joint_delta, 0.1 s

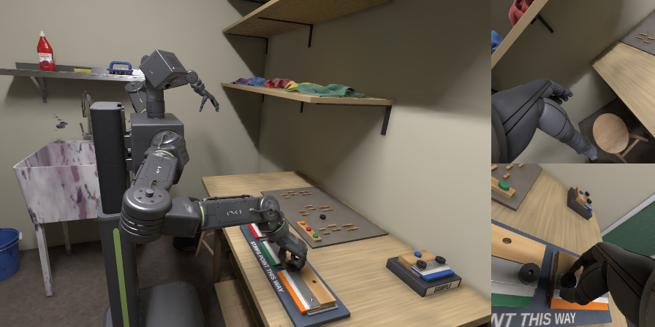R joints 107 114 -120 122 48 -55 52, 356 -513 58, 0 0 -100, 87 -50 0, 17, tips 12 18 105, 13 59 106, 6 37 59, -9 35 52, -18 34 47. L joints 38 119 -15 109 115 -69 10, 378 448 373, 0 0 -100, -100 0 0, 81, tips 13 10 103, 18 -89 104, 3 -90 105, -11 -90 102, -24 -88 86. Torso joints 667. Base. Camera -37 -1017 559, 39 87 -31, 92 -39 6

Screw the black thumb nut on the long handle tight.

R500500500500500500500493t486506500i513494499m500500500r500500500l500500500 B500500500
